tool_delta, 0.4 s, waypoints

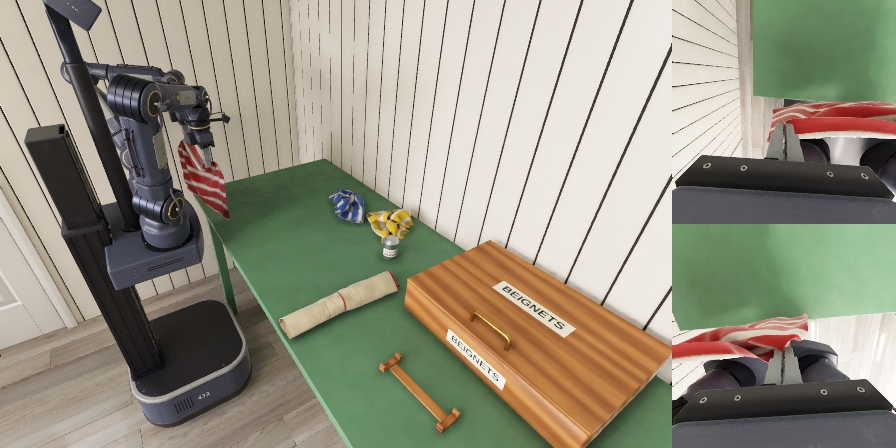R -447 509 1168, 0 100 0, 53 0 -85, 2. L -602 510 1419, 0 100 0, 53 0 -85, 2. Base. Camera 794, 0 55 84, 100 1 0

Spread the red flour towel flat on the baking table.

R529500519500498500498 L528499520500497499498 B500500500
